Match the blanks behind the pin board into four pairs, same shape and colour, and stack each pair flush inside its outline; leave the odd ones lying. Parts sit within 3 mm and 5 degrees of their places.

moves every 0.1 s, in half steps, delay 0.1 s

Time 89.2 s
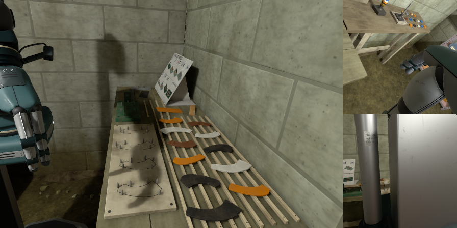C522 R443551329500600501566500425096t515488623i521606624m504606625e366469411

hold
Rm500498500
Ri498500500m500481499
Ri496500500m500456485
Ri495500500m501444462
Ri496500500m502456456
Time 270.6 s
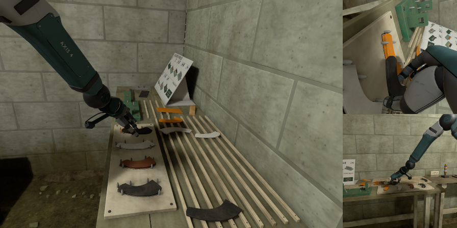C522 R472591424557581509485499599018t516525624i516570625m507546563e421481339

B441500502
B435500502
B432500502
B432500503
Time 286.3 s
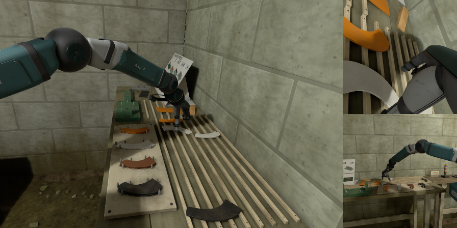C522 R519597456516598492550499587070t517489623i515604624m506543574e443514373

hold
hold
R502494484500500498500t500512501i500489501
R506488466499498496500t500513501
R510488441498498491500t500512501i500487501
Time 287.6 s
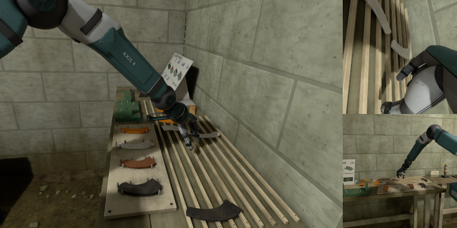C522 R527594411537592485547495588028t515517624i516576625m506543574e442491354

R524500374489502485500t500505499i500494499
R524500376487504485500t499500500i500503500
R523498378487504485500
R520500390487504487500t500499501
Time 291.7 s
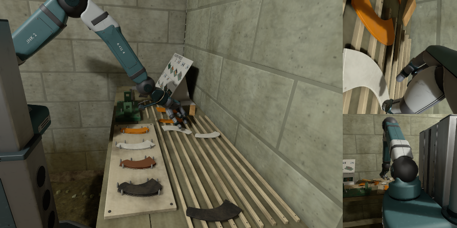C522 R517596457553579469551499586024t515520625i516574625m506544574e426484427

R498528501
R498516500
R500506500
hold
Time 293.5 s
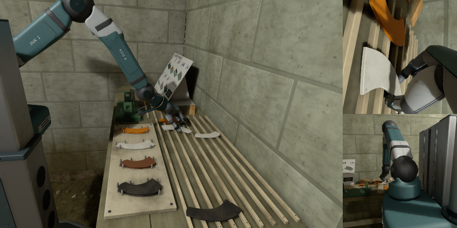C522 R517601457553579469551499586013t515528624i516569625m506544570e428486428

R487446511506506510500i504473491m500500497
R469440526515514522500m500500497
R451444542522522536500
R438450553524530545500m500500497
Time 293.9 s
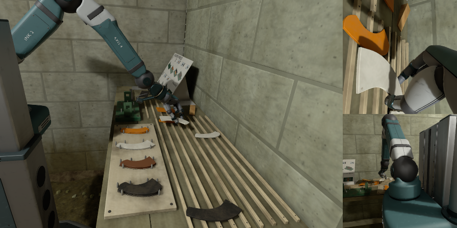C522 R512590461542586472557499582013t515528624i515569625m507544567e422480427

R432454560526536547500
R427456563523540549500
R427456565519542550500m500501498
R426456567513544550500
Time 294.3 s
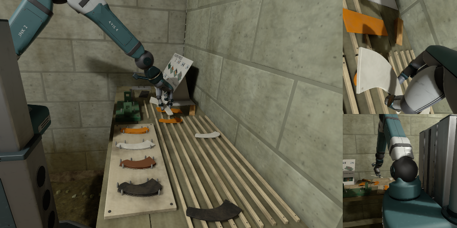C522 R496581473505598482575508566013t515528624i515569625m507544564e413474428

R424460566509546549500
R430466561503550546500
R437472555500552543500
R452484544497554540500
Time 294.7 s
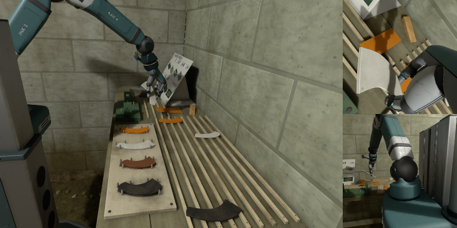C522 R480573485467594492586533539014t515528624i515569625m507545563e409473431

R465494533492556535500
R472502524488556532500
R474504521484558531500
R474502521481558528500
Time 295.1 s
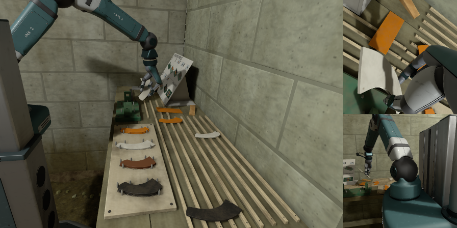C522 R472572492444583504583556501014t515528624i515569625m507545563e411476436

R474502523477556525500
R473502520474556523500
R471502520471556520500
R470502522467556517500
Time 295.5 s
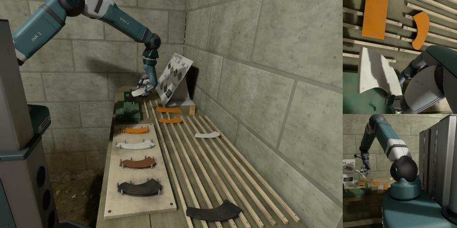C522 R466572497435574516564565460014t515528624i515569625m507545563e415482443

R470500522464554514500
R470500524460552511500
R470500524459550509500
R467500525455548506500
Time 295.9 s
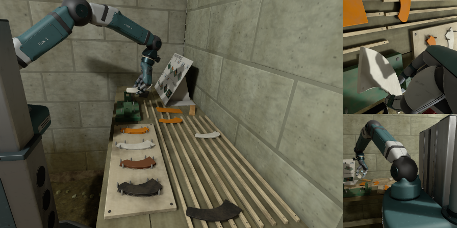C522 R459572502436573522535554424014t515528624i515569625m507545563e417489450

R469498526452544501500t501526490
R469498526451542497500
R469498526453540491500
R471504520464534485500
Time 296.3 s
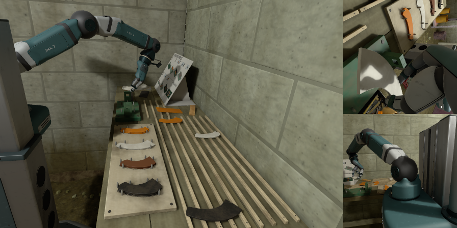C522 R453572507443581516507524403014t515528624i514569625m507545563e419500460

R476514515478526482500
R486524507486516488500
R495532503
R501524502498502501500
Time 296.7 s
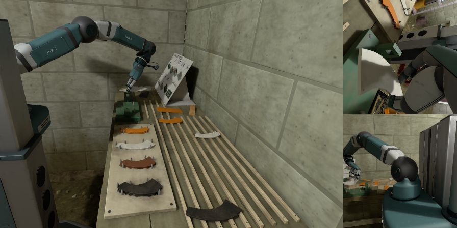C522 R449575510453588511493508401014t514528624i514569625m507545563e417505465

R500510500
hold
R500500500500500500500
hold
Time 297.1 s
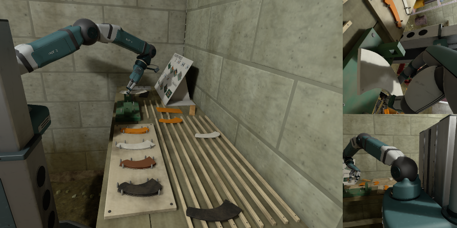C522 R449578510453588510493507401014t514528624i514569625m507545563e417507466

hold
hold
B495500500
B486500500
B475500500
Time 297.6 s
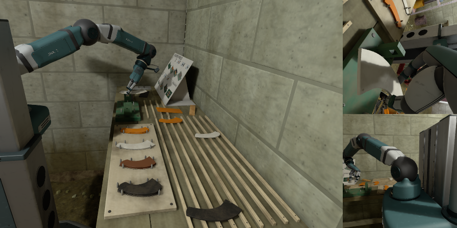C522 R449578510453588510493507401014t514528624i514569625m507545563e418507465

B465500500
B455500500
B447500501
B441500501
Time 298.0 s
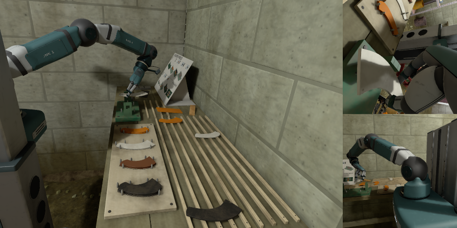C522 R452578496453588510493507401014t514528624i514569625m507545563e420507452

B436500501
B432500500
B429500501
B428500501
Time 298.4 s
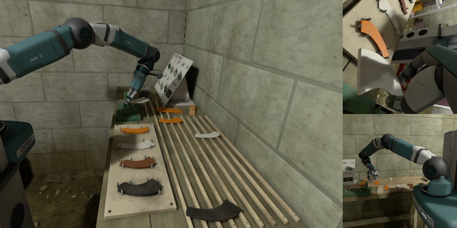C522 R457578471453588510493507401014t514528624i514569625m507545563e425507426

B429500501
B432500500
B436500500
B442500501
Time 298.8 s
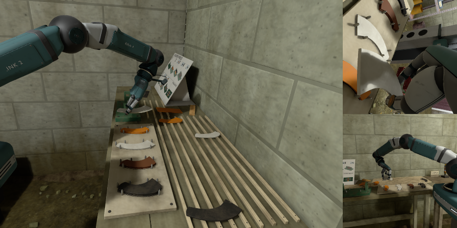C522 R463578442453588510493507401014t514528624i514569625m507545563e431507398

B449500501
B457500501
B465500500
B476500500
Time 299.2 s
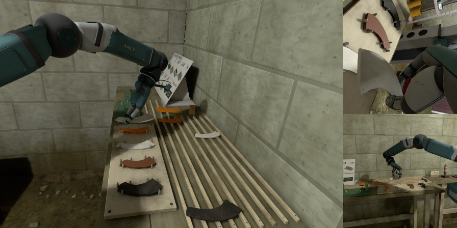C522 R467578421453588510493507401014t514528624i514569625m507545563e436507376

B487500500
hold
hold
hold
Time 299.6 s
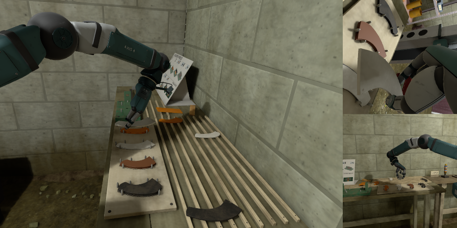C522 R468578414453588510493507401014t514528624i514569625m507545563e437507370

hold
hold
R500516502497500503500
R501532506495498505500
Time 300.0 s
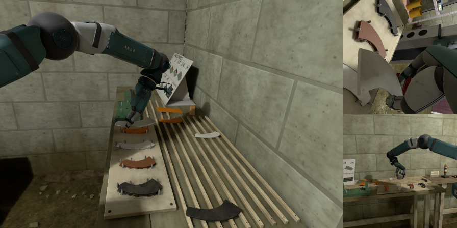C522 R468578414453588510493507400014t514528624i514569625m507545563e437507370

R502546509495498505500
R501548506
R500548502498500501500
R500546500497500503500
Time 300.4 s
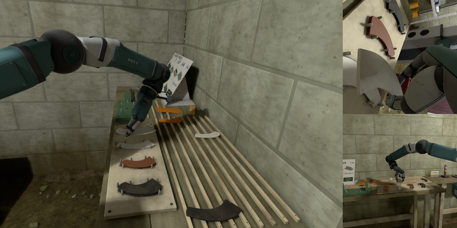C522 R468587415450586506494504400014t514528624i514569625m507545563e439515373

R502542500497500503500
R502538500497500503500
R500530500
R500526500498500501500
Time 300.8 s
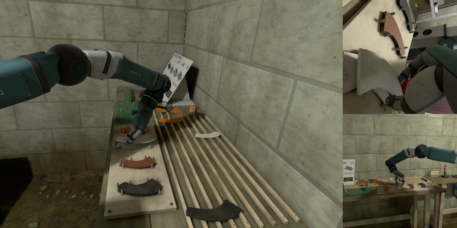C522 R468596415448585504494501400014t514528624i514569625m507545563e440523375

R500518502
R500514500
R500506500
hold
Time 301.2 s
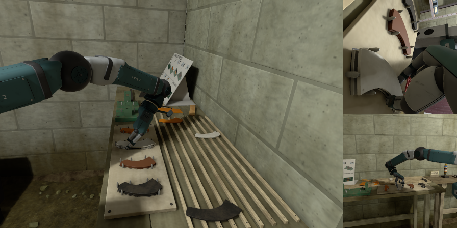C522 R468599415448585503494500400014t514528624i514569625m507545563e441527375

hold
hold
hold
R500500502
hold
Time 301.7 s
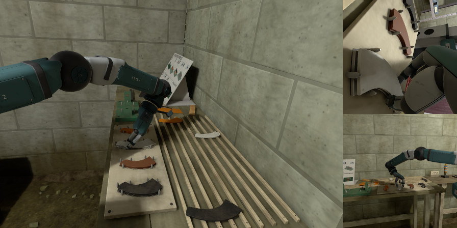C522 R468600415448585503494500400014t514528624i514569625m507545563e441527375

hold
Rt503525492i505472490
hold
Rt502519494i504479493
Rt500507498i500493498
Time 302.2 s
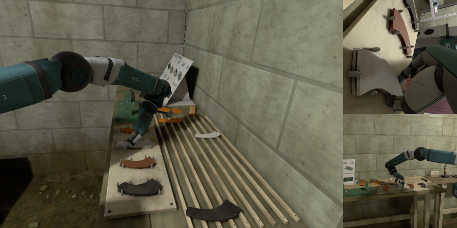C522 R468600416448585503494500400014t514528624i515569625m507545563e441527376

Rt500499500i499501500
Rt500497500i499503500
Rt500496500i500504500
hold
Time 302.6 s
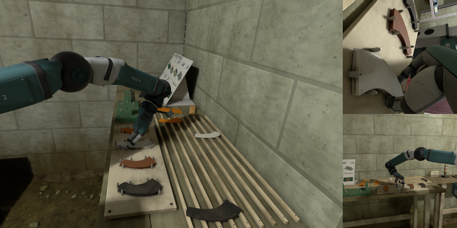C522 R468600416448585503494500400017t514526624i514571625m507545563e441527375

Rt500497500m500500501
Rt500497500i500499500m500499505
R500496500t501498500m500499506
R500486500m500500506
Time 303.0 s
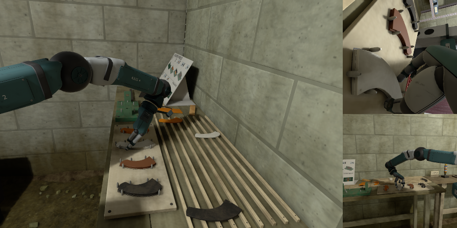C522 R468600416448585503494500400022t514522624i515574625m507544564e441527376

R498474500502500499500m500500506
R499464498m500500505
R499460498503500497500m500500502
R500474500502500499500m500500502
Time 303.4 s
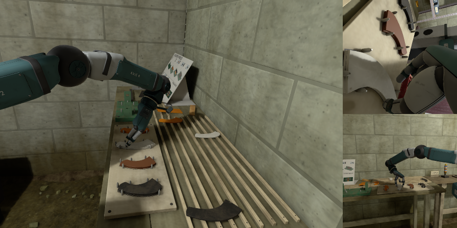C522 R468595416448586504494502400022t515521624i515573625m507544572e440523375

hold
hold
R500500500
R499496498t500493500i500507500
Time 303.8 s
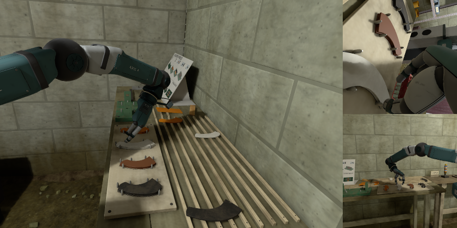C522 R468592416449586505494503400022t515521624i515573625m507543573e440520374

R494484492t500483500i500517500
R489468485
R481448475t500489500
R476434470
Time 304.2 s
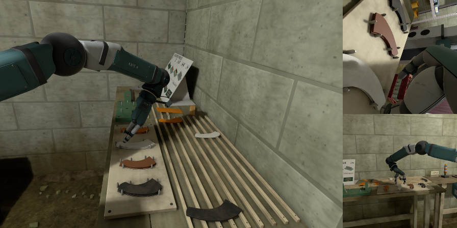C522 R467589414449586505494503400041t515509624i514586625m507544574e439515373

R475428467
R474430469
R479444474
R484460482
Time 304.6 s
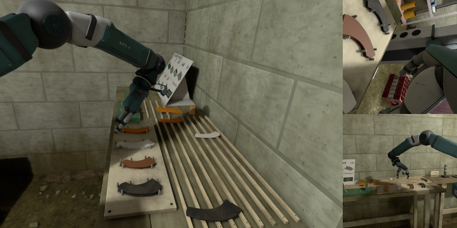C522 R462575408449586506494503400047t515505624i515589625m507544574e434499367

R492478490
hold
hold
hold
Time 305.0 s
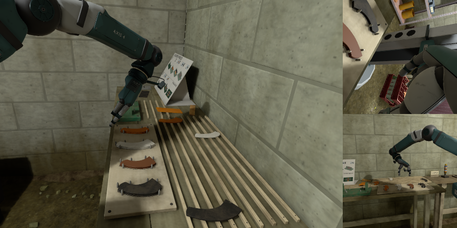C522 R460569405449586505494503400047t515504624i515589625m507544574e432494364

hold
hold
hold
hold
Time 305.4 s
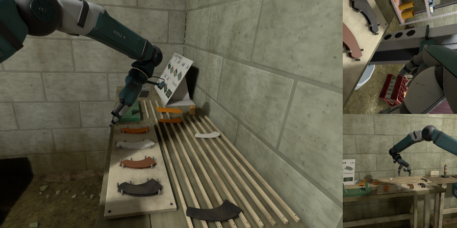C522 R460569405449586505494503400047t515504624i515589625m507544574e432494364

hold
hold
hold
hold
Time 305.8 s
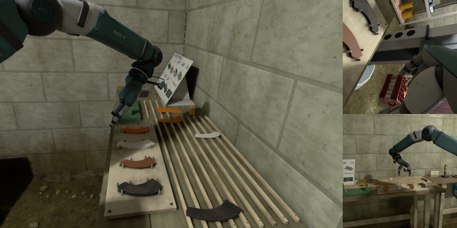C522 R460569405449586505494503400047t515504624i515589625m507544574e432494364

done
